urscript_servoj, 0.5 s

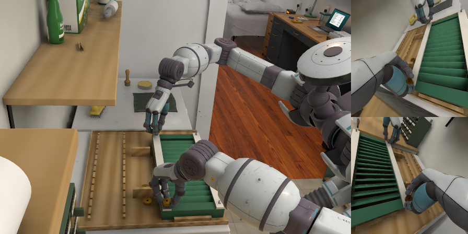R joints 139 57 -96 109 97 -55 2, 743 -169 90, 0 1 -100, 65 76 1, 19, tips 21 37 153, 33 77 155, 9 77 154. L joints 133 64 -89 108 99 -59 -7, 740 245 82, 0 1 -100, -64 77 1, 18, tips 22 -38 153, 34 -75 154, 9 -78 154. Torso joints 270. Base. Camera 873 1059 825, -14 -87 -48, -99 12 7
servoj([2.4336, 1.0034, -1.6708, 1.9056, 1.6960, -0.9630, 0.0372]) # right
rq_move(214) # right
set_thumb([0.021, 0.037, 0.153]) # right
set_index([0.033, 0.077, 0.155]) # right
set_middle([0.009, 0.077, 0.154]) # right
servoj([2.3297, 1.1149, -1.5523, 1.8803, 1.7266, -1.0368, -0.1215]) # left
rq_move(216) # left
set_thumb([0.022, -0.038, 0.153]) # left
set_index([0.034, -0.075, 0.154]) # left
set_middle([0.009, -0.078, 0.154]) # left
set_torso([0.270])
set_base([0.000, 0.000, 0.0000])

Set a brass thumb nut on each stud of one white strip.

servoj([2.4260, 1.0027, -1.6711, 1.9042, 1.6912, -0.9582, 0.0358]) # right
rq_move(246) # right
set_thumb([0.022, 0.044, 0.151]) # right
set_index([0.032, 0.073, 0.153]) # right
set_middle([0.009, 0.073, 0.152]) # right
servoj([2.3301, 1.1150, -1.5525, 1.8817, 1.7270, -1.0383, -0.1205]) # left
rq_move(248) # left
set_thumb([0.022, -0.050, 0.149]) # left
set_index([0.033, -0.072, 0.153]) # left
set_middle([0.009, -0.070, 0.152]) # left
set_base([0.000, 0.000, 0.0001])
